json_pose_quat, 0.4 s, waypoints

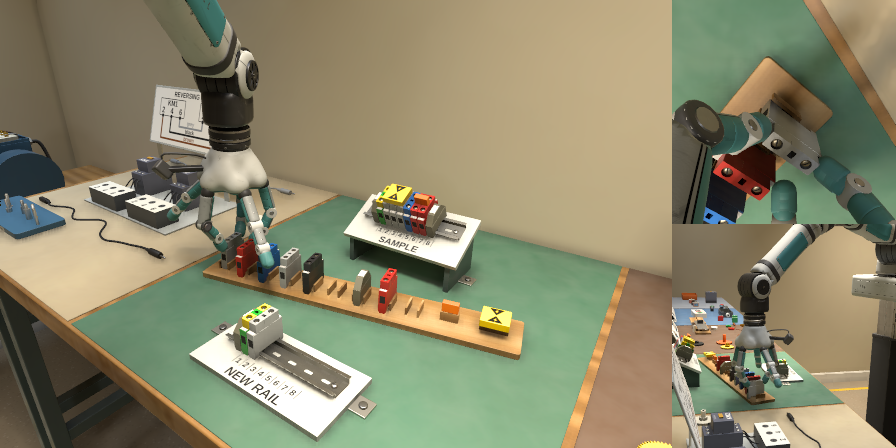R 739 66 909, 1 6 -100, 91 -41 -1, 40, tips 0 -27 147, 113 -37 129, 17 23 147, -17 23 147, -111 -36 131. Camera 144 -244 1220, 89 21 -41, 23 -97 -1
{"arm": {"position": [0.739, 0.066, 0.909], "rotation": [0.021, -0.840, -0.541, -0.019], "gripper": 0.040, "thumb": [0.000, -0.027, 0.147], "index": [0.113, -0.037, 0.129], "middle": [0.017, 0.023, 0.147], "ring": [-0.017, 0.023, 0.147], "little": [-0.111, -0.036, 0.131]}}

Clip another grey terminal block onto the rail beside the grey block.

{"arm": {"position": [0.739, 0.066, 0.913], "gripper": 0.022, "thumb": [0.000, -0.022, 0.145], "index": [0.108, -0.036, 0.133], "middle": [0.013, 0.019, 0.145], "ring": [-0.014, 0.020, 0.146], "little": [-0.110, -0.036, 0.132]}}
